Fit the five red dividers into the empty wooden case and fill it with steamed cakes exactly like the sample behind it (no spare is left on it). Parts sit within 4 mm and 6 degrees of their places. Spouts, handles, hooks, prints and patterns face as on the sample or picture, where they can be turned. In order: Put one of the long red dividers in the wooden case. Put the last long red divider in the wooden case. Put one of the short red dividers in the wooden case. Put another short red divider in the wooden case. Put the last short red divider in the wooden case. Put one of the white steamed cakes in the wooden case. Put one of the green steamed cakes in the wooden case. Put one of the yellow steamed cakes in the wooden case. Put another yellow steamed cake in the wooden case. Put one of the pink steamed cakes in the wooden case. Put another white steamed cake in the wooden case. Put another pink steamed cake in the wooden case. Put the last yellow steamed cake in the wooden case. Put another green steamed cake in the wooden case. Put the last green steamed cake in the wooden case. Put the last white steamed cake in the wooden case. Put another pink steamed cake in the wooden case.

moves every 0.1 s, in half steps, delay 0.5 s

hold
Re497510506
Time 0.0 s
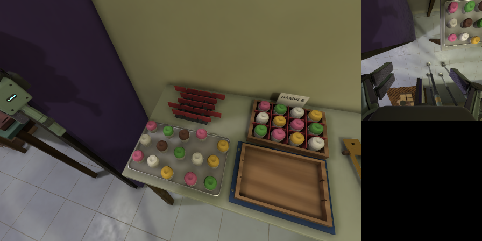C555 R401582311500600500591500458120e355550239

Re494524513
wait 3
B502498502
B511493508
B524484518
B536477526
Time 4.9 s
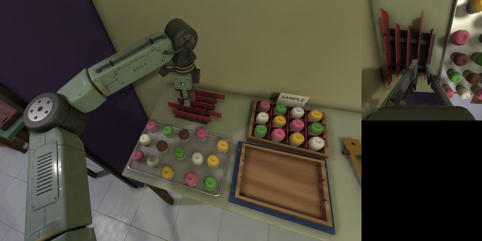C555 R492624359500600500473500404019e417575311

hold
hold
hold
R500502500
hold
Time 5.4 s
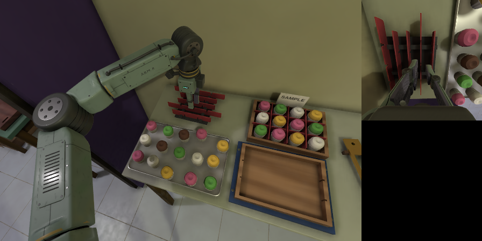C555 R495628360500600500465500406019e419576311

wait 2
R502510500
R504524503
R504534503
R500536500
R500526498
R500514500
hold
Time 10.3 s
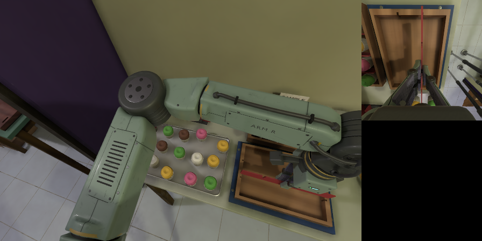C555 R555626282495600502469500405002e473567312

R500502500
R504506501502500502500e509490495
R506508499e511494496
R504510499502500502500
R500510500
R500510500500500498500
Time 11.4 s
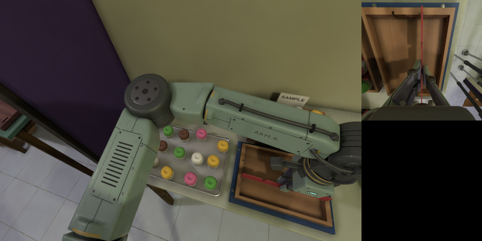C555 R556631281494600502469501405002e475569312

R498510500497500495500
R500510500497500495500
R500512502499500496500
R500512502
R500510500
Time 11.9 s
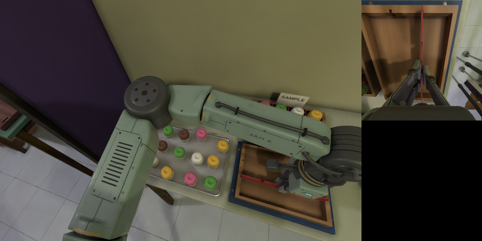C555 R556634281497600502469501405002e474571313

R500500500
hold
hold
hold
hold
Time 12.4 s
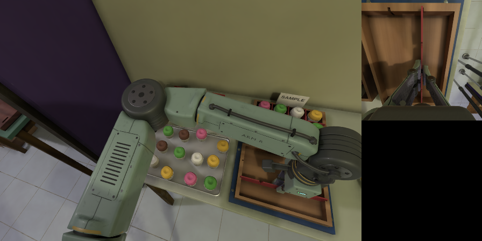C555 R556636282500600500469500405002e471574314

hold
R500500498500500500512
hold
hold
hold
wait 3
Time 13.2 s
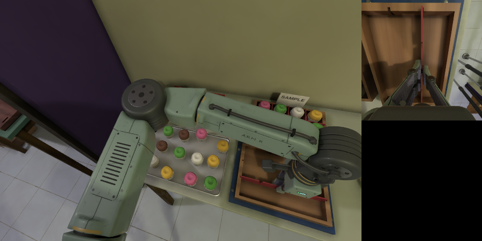C555 R556636282500600500469500405003e471574314

hold
R498484500
R497466504
R489446518
R477438539
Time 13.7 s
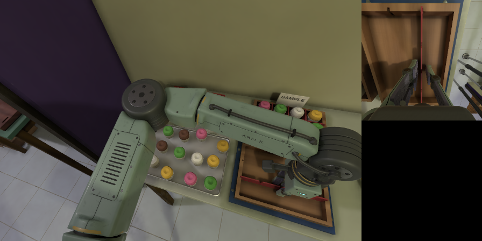C555 R556636281500600500469500405018e471574314

R462452569502500500500e444474505
R450476589504502499500
R443492596
R443498598502502500500
R442500602504500501500e435502501
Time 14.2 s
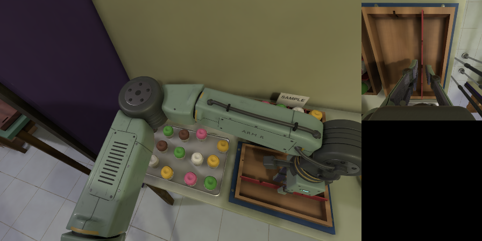C555 R554628284500600500469500405018e467570314

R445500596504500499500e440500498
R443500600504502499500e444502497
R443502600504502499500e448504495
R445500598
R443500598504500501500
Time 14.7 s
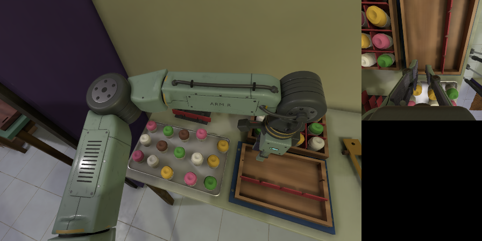C555 R541623308501600502468503405018e449569316

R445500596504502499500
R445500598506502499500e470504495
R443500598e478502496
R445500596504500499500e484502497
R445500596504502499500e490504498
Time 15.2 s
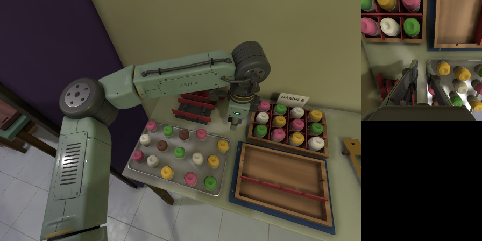C555 R526623335502600505467506406018e435571315

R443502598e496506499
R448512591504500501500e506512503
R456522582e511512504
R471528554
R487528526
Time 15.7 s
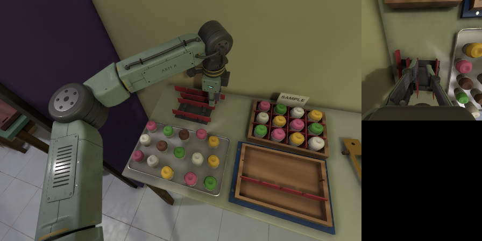C555 R513623359503600508466509406018e430572314

R499518508
hold
hold
hold
hold
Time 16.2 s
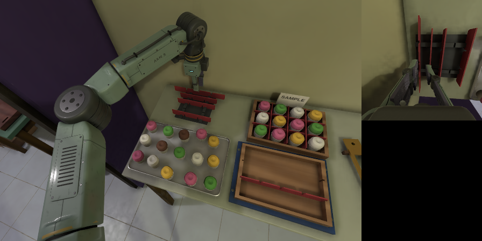C555 R500627382504599510466510407018e432575315

hold
hold
hold
R500498500
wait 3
R506512499
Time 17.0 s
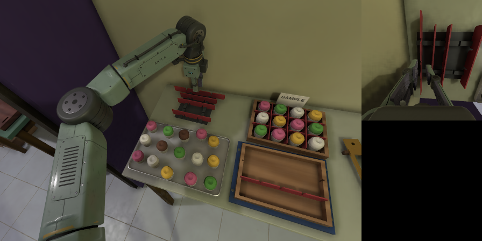C555 R500629383503599510466511407018e432577315

R512524500
R512534502
R506538503
R500528502
R500514500
hold
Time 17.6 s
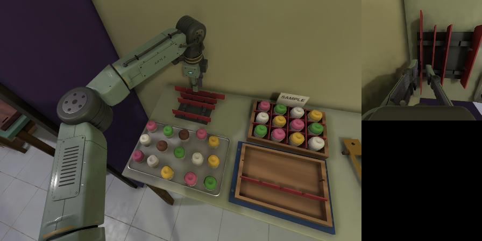C555 R500629383503599510466511407018e432577315

hold
R500500500500500498482
hold
R500500500500500500500
hold
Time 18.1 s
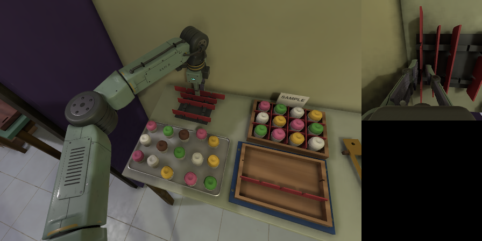C555 R502637383503599510466511407018e433581316

hold
hold
hold
hold
hold
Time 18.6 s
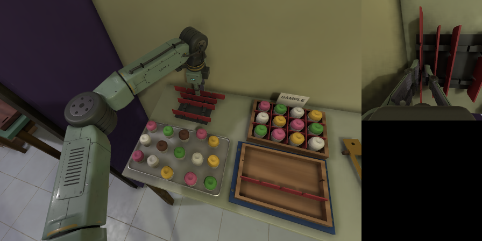C555 R502637383504599510466511407007e433581316

hold
R500488500
R500472500
R500450498e504468499
R506434491
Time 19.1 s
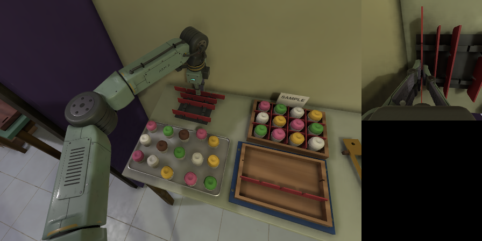C555 R502637383504599511466511407002e433581316

R524432466
R546444435
R556468418498500502500e503474496
R564486409495500503500
R564498407495498503500
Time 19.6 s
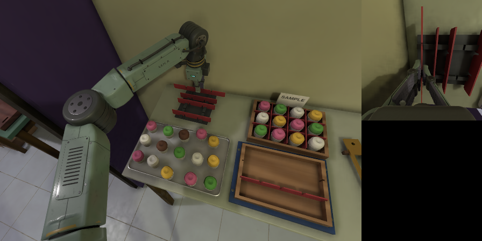C555 R502631383504599511466511407002e433578315

R564502407495498503500
R564500407e530492503
R565500403496498501500e536492504
R562500407495498503500e542492503
R564502409e548496504
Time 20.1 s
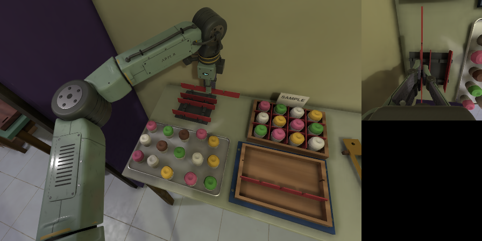C555 R513619366503599510466510407002e434570315

R567502406496498501500e557492501
R564500407496498501500e557492499
R562500407495500503500e561496498
R567500406495500503500e568494495
R564502407496498501500e568498493
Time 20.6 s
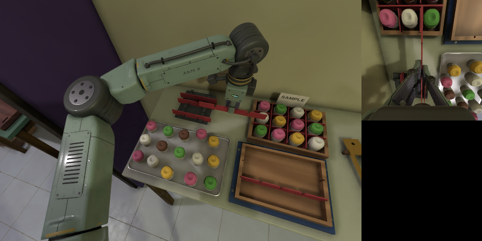C555 R530619340500600507467507406002e442569315

R564506407496498501500e571500490
R557520416e567506489
R548534429498500502500e559512490
R530540456
R513534484
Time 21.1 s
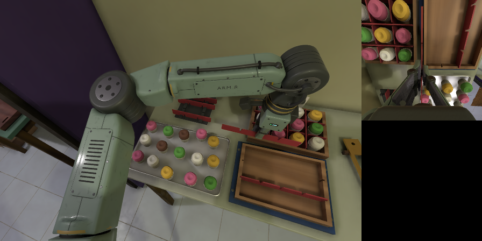C555 R547620315497600504468503405002e459567315

R502522498
R500510502
hold
hold
hold
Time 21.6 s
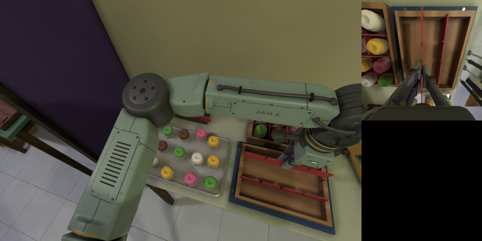C555 R560626295495600502469500405002e475569312

hold
R500502502498498502500
R500506502497498504500
R500510500
R500512500500500500500
R500512500501500496500
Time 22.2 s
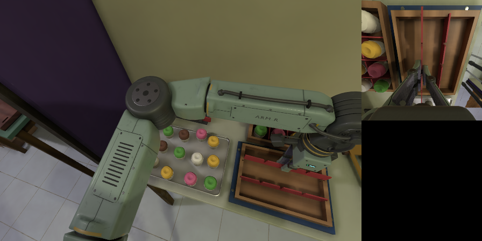C555 R561629295496600502469500405002e475571312

R500512500503500496500
R500510500
R500510500500500498500
R498512500499500496500
R498512502499500496500
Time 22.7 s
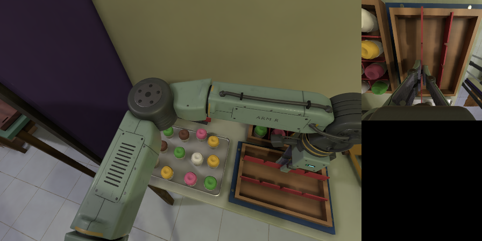C555 R561631295495600501470499405002e475572312

R498510500499500496500
R498510500499500496500
R500512500
R500512500
R500512500
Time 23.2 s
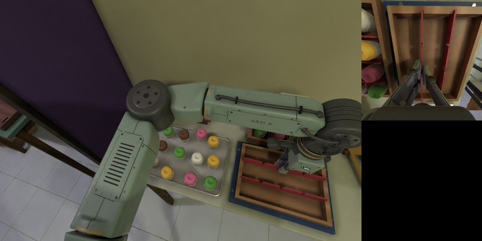C555 R560634295498600501470500405002e473574313

R500512500
R500500500
hold
hold
hold
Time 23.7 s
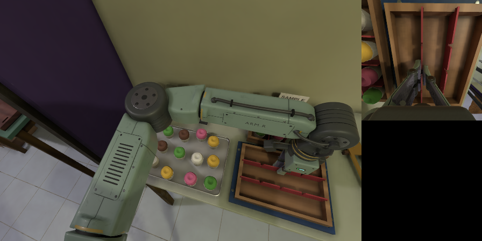C555 R560637295500600500470500405002e472576314

hold
hold
R500500500500500500512
hold
hold
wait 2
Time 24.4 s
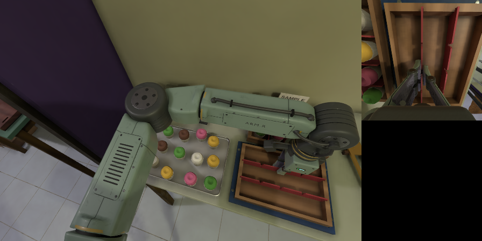C555 R560637295500600500470500405002e472577314

hold
hold
hold
R500484500
R498468502
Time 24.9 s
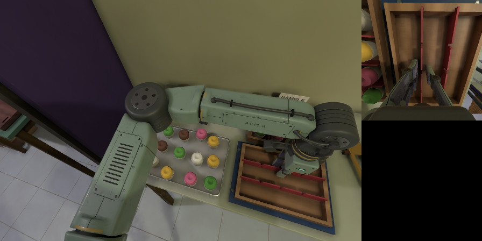C555 R560637295500600500470500405018e472577314

R484446513
R467436529
R443450547e440472506
R425474562500502500500e419486509
R413490572e412498507
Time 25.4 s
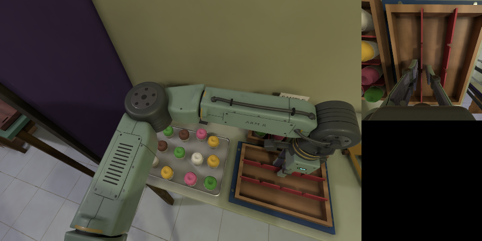C555 R560634295500600500470500405018e472576314

R413498572498502502500e414504504
R413500571e417508500
R415500571500502500500e417510496
R415502571e424504491
R413502572
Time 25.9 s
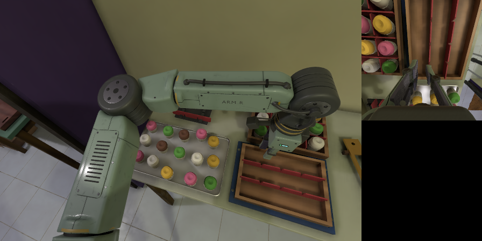C555 R547623306501600501469501405018e459570315

R415500571500502502500
R415500571
R415500573e440502482
R415504573502502500500e448502483
R418512567e454506484
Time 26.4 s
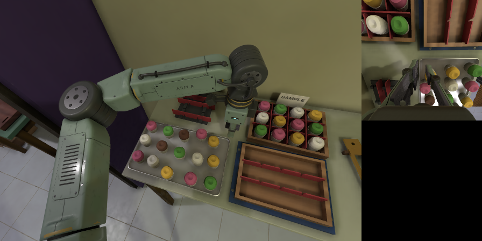C555 R524623326501600500468500405018e436572315

R430524557e464516488
R453530539e477514492
R478528521
R493516505
R498506500
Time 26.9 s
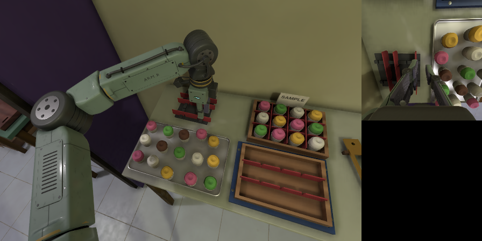C555 R501623346500600500466500406018e419574311

hold
R502500500
R502502500
R502510500
R502522500500502500500
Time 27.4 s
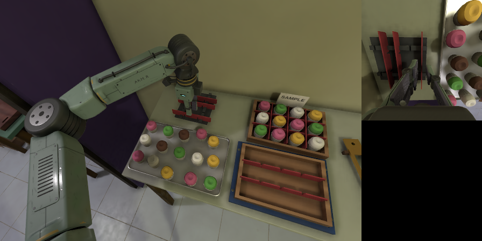C555 R492629353500600500466500406018e413578309

R502530500
R500532500
R500524500
R500512500
R500504498
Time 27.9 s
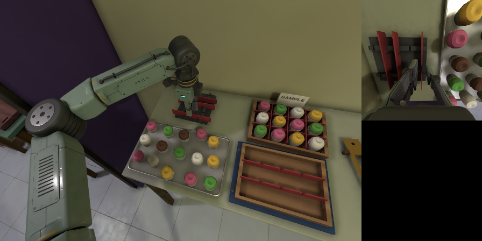C555 R493631353500600500466500406018e414578309

hold
hold
R500500500500500500482
hold
hold
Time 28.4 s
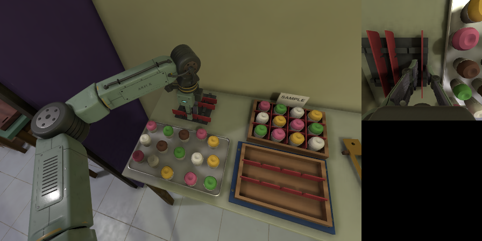C555 R493637353500600500465500406018e413582310

hold
hold
hold
hold
hold
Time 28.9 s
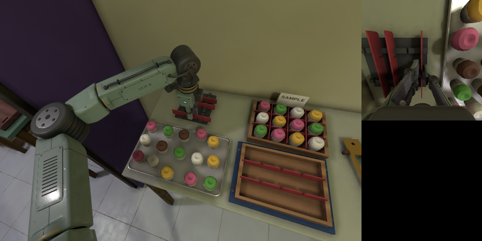C555 R493637353500600500465500406007e413582310

hold
hold
R500488500
R500474500
R502448498e508468501
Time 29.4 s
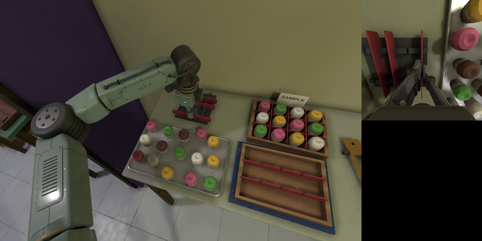C555 R493637353500600500465500406002e413582310

R507430493e512460502
R528432476500510500500e521464506
R547452459500524500500e529474509
R562470448500534500500e536484512
R567486442498538500500e538490513
R569496443498538500500e546500516
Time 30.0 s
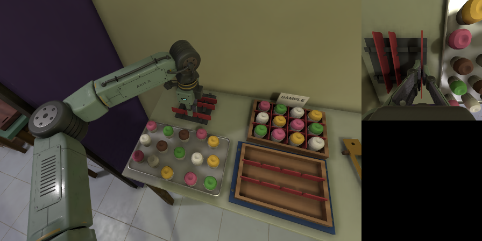C555 R493631353500600500465500406002e414579310

R568500445500538500500e548504516
R569502441500538500500e552502515
R567502442500538500500e551500513
R567500442498538500500e555500511
R569498443498540500500e559498510
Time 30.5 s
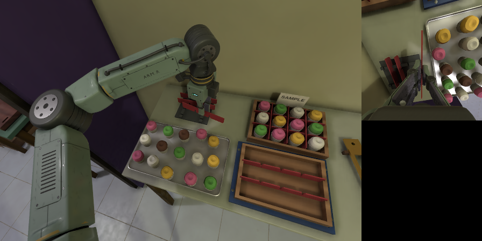C555 R505619342500600500445500416002e421573312

R569500443500538500500e559500508
R569500443500538498500e560502506
R567500442500538498500e564500503
R567500442498540500500e567502501
R571500441500540500500e573500498
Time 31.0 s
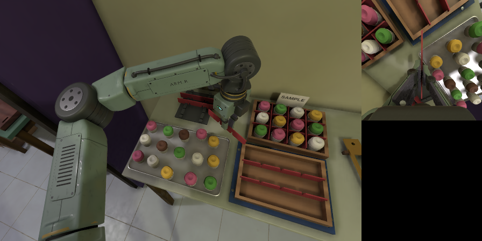C555 R524619326500600500419500441002e435573315

R571500441500538500500e570500496
R567500442500538498500e570500492
R569500443500540498500e573500488
R569502443500540500500e576502484
R566506444500538500500e572504482
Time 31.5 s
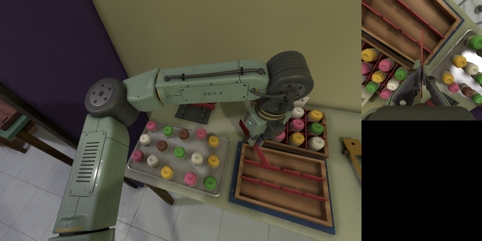C555 R541619310500600500403500474002e453573316

R564520444498534498500e566508481
R557532451500528498500e558514481
R533536471500516500500
R512534490
R502522500
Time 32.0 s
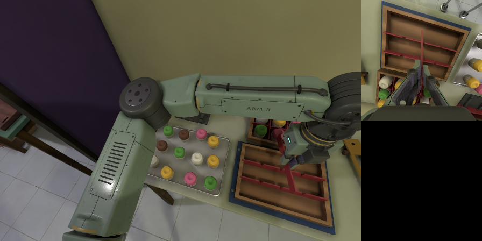C555 R562620292499600500401499514002e477573312

hold
hold
hold
hold
hold
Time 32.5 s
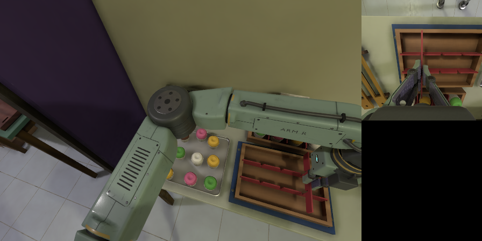C555 R571628284499600500405499531002e485577309

R498504498
R498506498
R500510500
R500510500
R500512500
R500510500
R500510500
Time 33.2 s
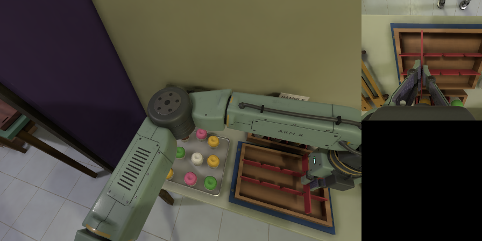C555 R571629284500600500405500531002e485577309

R500510500
R500512500
R500514500
R500514500
R500514500
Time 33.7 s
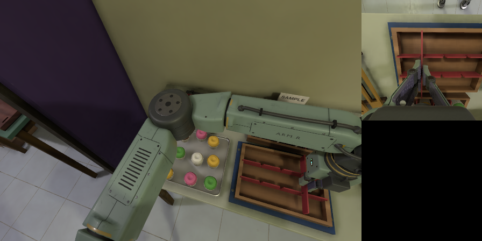C555 R571631284500600500405500531002e485579310

R500514500
R500514500
R500518500
R500516500
R500514500
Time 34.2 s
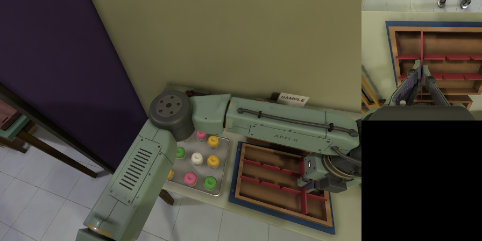C555 R571634284500600500405500531002e485580310

R500500500
R500500500500500500500
hold
hold
hold
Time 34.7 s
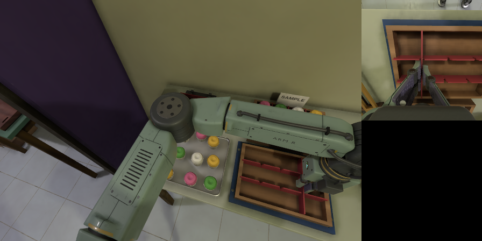C555 R571636284500600500405500531002e485582310

hold
R500500500500500500512
hold
hold
hold
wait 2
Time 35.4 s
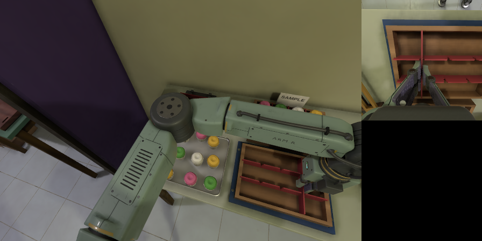C555 R571636284500600500405500531002e485582310

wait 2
R500486500
R497468504
R487448514500494500500
R475438528500484500500
R457452548500474500500e451470514
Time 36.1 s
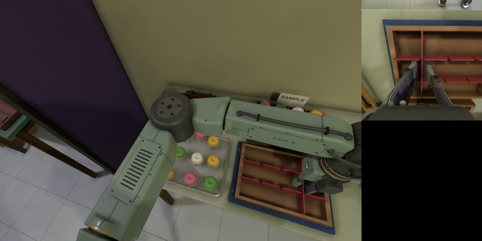C555 R571636284500600500405500531018e485582310

R442472565500466500500
R435490572500462500500
R433498574500462500500
R435500574500462502500e429498512
R433500574500462502500e432496509
